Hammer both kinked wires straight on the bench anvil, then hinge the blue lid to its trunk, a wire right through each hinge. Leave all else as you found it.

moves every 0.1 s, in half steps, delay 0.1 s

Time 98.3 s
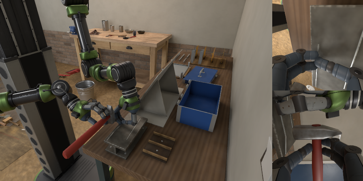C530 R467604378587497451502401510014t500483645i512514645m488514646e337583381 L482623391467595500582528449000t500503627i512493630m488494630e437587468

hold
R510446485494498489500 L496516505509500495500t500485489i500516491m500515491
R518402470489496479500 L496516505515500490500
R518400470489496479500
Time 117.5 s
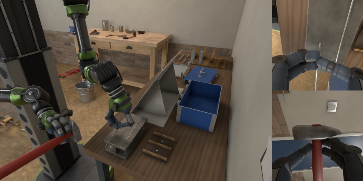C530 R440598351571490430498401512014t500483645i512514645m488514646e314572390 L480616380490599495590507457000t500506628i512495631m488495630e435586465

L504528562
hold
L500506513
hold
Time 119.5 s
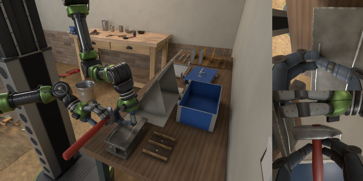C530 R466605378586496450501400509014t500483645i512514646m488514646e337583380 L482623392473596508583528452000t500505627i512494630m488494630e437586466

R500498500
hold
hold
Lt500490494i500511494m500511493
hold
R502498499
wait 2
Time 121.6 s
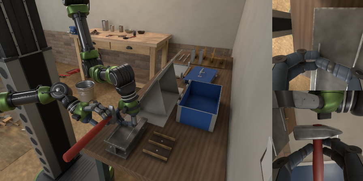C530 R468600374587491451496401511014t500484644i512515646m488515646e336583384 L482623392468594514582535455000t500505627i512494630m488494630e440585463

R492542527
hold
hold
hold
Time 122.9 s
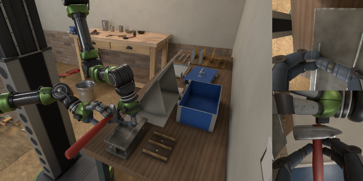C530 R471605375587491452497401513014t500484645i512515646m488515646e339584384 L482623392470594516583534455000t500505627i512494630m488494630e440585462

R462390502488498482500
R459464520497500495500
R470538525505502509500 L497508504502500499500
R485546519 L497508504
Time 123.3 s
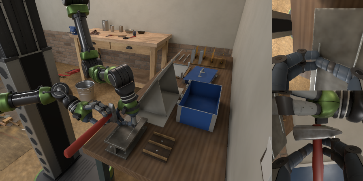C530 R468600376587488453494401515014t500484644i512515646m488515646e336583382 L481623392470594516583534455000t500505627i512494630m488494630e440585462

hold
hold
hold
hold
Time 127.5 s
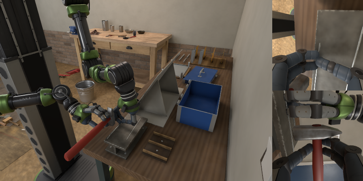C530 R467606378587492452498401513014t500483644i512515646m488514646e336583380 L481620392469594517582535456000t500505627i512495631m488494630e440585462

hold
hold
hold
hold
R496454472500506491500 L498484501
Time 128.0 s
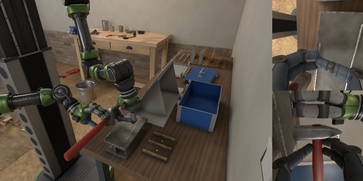C530 R467606378587492452498401513014t500483644i512515646m488514646e336583380 L481618392469594517582535456000t500505627i512495631m488494630e440585461

R492412443499514482500 L499470503
R486376415498522476500 L498462508499498498500
R481366401497528474500 L495464516
R474366393496532475500 L493470524499496498500
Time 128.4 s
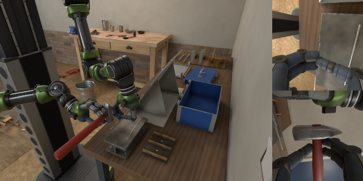C530 R466594369583485446491401513014t500483644i512515646m488514646e334582383 L481614392470594516583534456000t500505627i512495631m488494630e441584460

R467370388494534476500 L493474529499496498500
R461378380491536480500 L492478532498496496500
R453386375489538483500 L493480533
R445398368488540486500 L491482534498496496500
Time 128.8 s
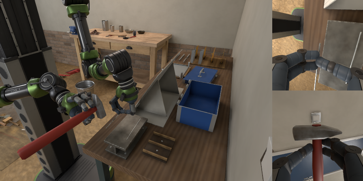C530 R461574351570474433482403518014t500483644i512515646m488514646e333582390 L480611396471594515584533457000t500505627i512495631m488494630e440585462

R436408364486542491500 L492484536
R429424359486546496500 L492488536501496497500
R421440357488548502500 L491492539501496497500
R415462355489548508500 L493494538500494496500
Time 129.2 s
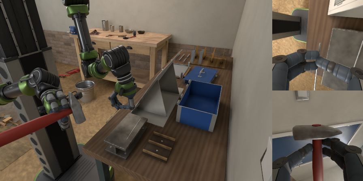C530 R451561329552467422483406529014t500483644i512515646m488514646e337584399 L479608402472595514585532459000t500505627i512495631m488494630e438586466

R411480352491548516500 L493496538
R408502354494548523500 L491498539498496496500
R406522355500546530500 L491500539499496498500
R406544360506544533500 L491502539499496498500
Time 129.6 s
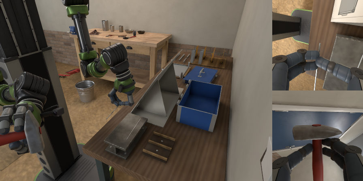C530 R438558306534466413499407536014t500483644i512515646m488514646e347586405 L478608407473596513587530461000t500505627i512495631m488494630e435588470

R406560364511540537500 L493504538499496498500
R408576370517536541500 L493504538498496496500
R411588377523532542500 L493506538498496496500
R412598384529530541500 L492506540498496496500
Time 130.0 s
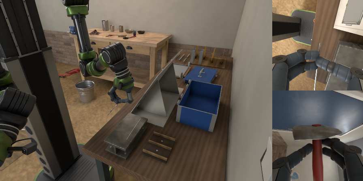C530 R424567285521476405524407529014t500483644i512514646m488514646e358588404 L477609413474596511588528462000t500505627i512495631m488494630e432589475

R414608392533526541500 L494508540
R416614398538522541500 L494508540499496498500
R415620405541518539500 L493508538499496498500
R415624409546516539500 L493508538498496496500
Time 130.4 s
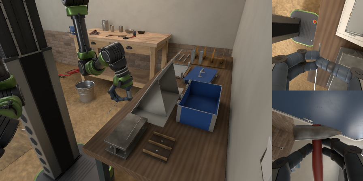C530 R410584268511496401546412509014t500483645i512514646m488514646e366590397 L477610418475596510589527464000t500505627i512495631m488494630e429590481

R416628416549512537500 L493508538500496496500
R414630421555508534500 L493508538500496496500
R411632427560506531500 L494506540498496496500
R409630433568502529500 L494506540499496498500
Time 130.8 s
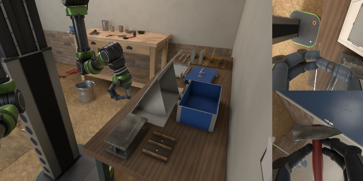C530 R397605254504523403563424484014t500483645i512514646m488514646e372590386 L476611424477597509591525466000t500505627i512495631m488494630e425590486

R409628440575498526500 L494506540498496496500
R409618449581492520500 L496506539
R413604456585488515500 L496504539498496496500
R418580467586484508500 L496502539498496496500
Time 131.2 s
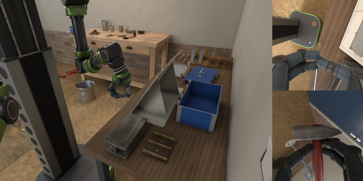C530 R383626244499559419572444459014t500483645i512514646m488514646e376587369 L475612429478597508592523468000t500505627i512495631m488494630e421590491

R426554476586480499500 L495500541498494496500
R435522485586476490500 L495498541
R445498491581476486500 L497498540499496498500
R461486496559482487500 L497498529
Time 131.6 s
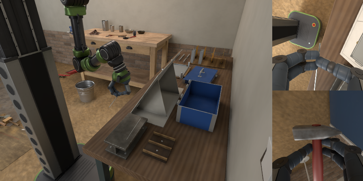C530 R372636241506588454578467447014t500483645i512514646m488514646e375578346 L474612435480598507593521470000t500505627i512495631m488494630e417590495

R478484501i500475487m500478490 L499498519501498497500
R491490505516496496500
hold
hold
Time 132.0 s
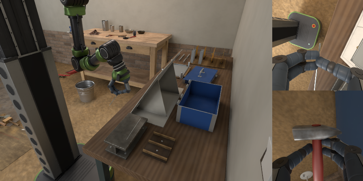C530 R369635241513595473580474446014t500483645i512514646m488514646e372569333 L474612438481598507593521471000t500505627i512495631m488494630e415589497

hold
R498494501
R498484501e500490500 L499490503498500501500e502490499
R499468503e500474500 L499474503e502474499
R499448503e500458500 L499452503e503458496
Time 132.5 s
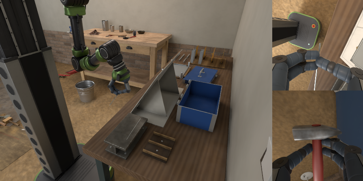C530 R369635241513596474580474445014t500483645i512514646m488514646e372569332 L474612438481598507593520471000t500505627i512495631m488494630e415589497

R499434503e500448500 L499438503e504448495
R499430503e500444500 L499434503e504444495
R499432503e500442500 L499436503e504444495
R499440503e500442500 L499442503e502442499
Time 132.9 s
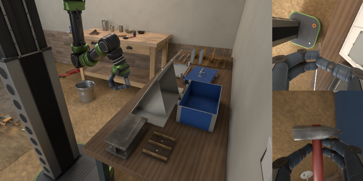C530 R369626241513596474580474445014t500483645i512514646m488514646e372562332 L474604437480598506593521471000t500505627i512495631m488494630e415582497

R499452503e500444500 L499456503e497444504
hold
hold
hold
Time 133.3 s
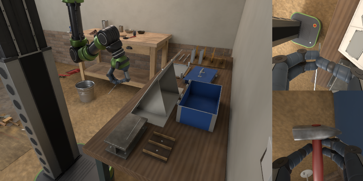C530 R369619241513596474580474445014t500483645i512514646m488514646e372553332 L474596437480598506593521471000t500505627i512495631m488494630e415574497

hold
hold
B502504504
B505512512
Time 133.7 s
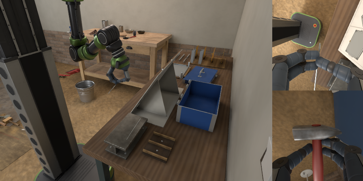C530 R369619241513596474580474445014t500483645i512514646m488514646e372553332 L474596437480598506593521471000t500505627i512495631m488494630e415573497

B510522522
B514532532
R507490510 B518542542
B520550550
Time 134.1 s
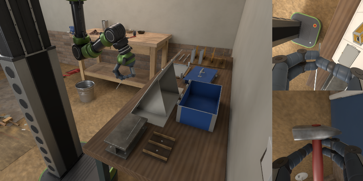C530 R392619247515596475583474451014t500483645i512514646m488514646e386553337 L483596451480598505595520478000t500505627i512495631m488494630e419573504

B523556556
B524561561
B525564564
B525565565
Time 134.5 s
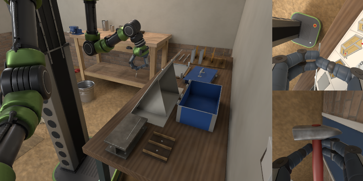C530 R446619269519596478590474466014t500483645i512514646m488514646e422553356 L502596485479598501598521494000t500505627i512495631m488494630e429573526

B526564565
B525563563
B523559560
B521553554
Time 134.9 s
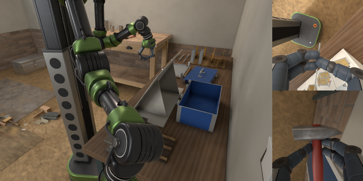C530 R500619304522596482595475483014t500483645i512514646m488514646e461553384 L514596526479598497597521512000t500505627i512495631m488494630e435573553

B519546547
B516538538
B512528529
B508518519
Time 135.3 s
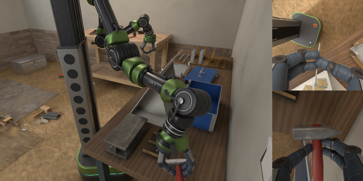C530 R532618334525596484597475495014t500483645i512514646m488514646e485553410 L518596556480598494595521524000t500505627i512495631m488494630e436573574

Lt500484487m500514491 B504508509
hold
hold
hold
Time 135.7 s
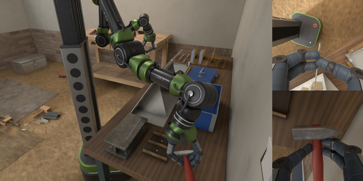C530 R538618339525596485597474498014t500483645i512514646m488514646e491553417 L519596561480598494594521527000t500505627i512495631m488495630e436573579

hold
hold
hold
hold
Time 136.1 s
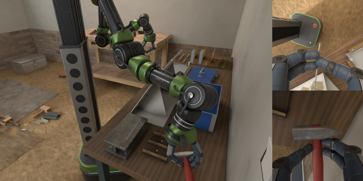C530 R538619339525596485597474498014t500483645i512514646m488514646e491553417 L519596561480598494594521527000t500505627i512495631m488495630e436573578

hold
hold
R521506539505504509500
R547516579509508520500
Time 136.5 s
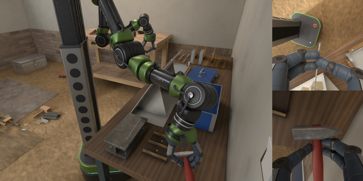C530 R538619339525596485597474498014t500483645i512514646m488514646e491553417 L519596561480598494594521527000t500505627i512495631m488495630e436573579

R568522613512510527500
R574524628514510531500
R563528634513510529500
R548534631513510525500
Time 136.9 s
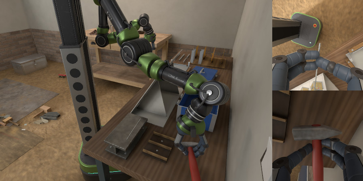C530 R547623355511599490599488492014t500483645i512514646m488514646e498551420 L519596561480598494594521527000t500505627i512495631m488495630e436573578

R525544598
R512548560
R503544526
R499536512501500502500
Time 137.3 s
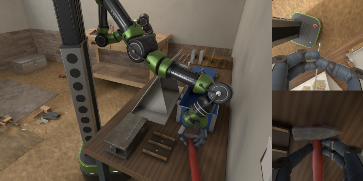C530 R552629369502600494599497487014t500483645i512514646m488514646e505549424 L518596561480598494594521526000t500505627i512495631m488495630e436573578

R498522505
hold
hold
hold
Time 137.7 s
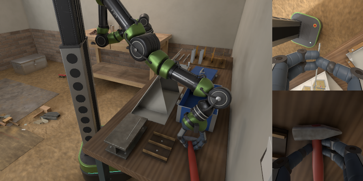C530 R552633370501600495599498487014t500483645i512514646m488514646e507547423 L519596561480598494594521527000t500505627i512495631m488495630e437573578

hold
R496498500
hold
hold
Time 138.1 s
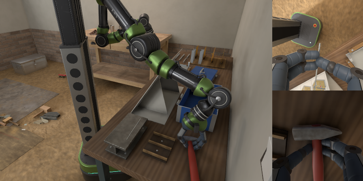C530 R552634370501600495599498488014t500483645i512514646m488514646e507547423 L519596561480598494594521527000t500505627i512495631m488495630e436573578

hold
Rt500520492i500480491m500483493
Rt500507498i500493498m500494498
Rt500499500i500501500m500501500
Rt500498500i500502500m500502500
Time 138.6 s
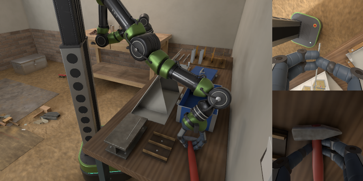C530 R552634370501600495599498488015t500482645i512514646m488515646e507547423 L519596561480598494594521527000t500505627i512495631m488495630e436573579

R496498500t500497500i500503500m500503500
Rt500497500i500504500m500504500
Rt500493500i500507500m500508500
Rt500495500i500507500
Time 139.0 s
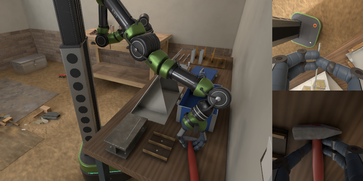C530 R552633370502600495599498488022t500479645i512518646m488518646e507547423 L519596561480598494594521527000t500505627i512495631m488495630e436573579

hold
hold
R498494501
R498472501
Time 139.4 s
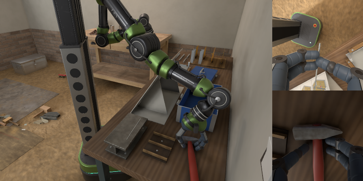C530 R552634370501600495599498488033t500474645i512524646m488524646e507547423 L519596561480598494594521527000t500505627i512495631m488495630e436573578

R498452501
R498454501
R497470504
hold
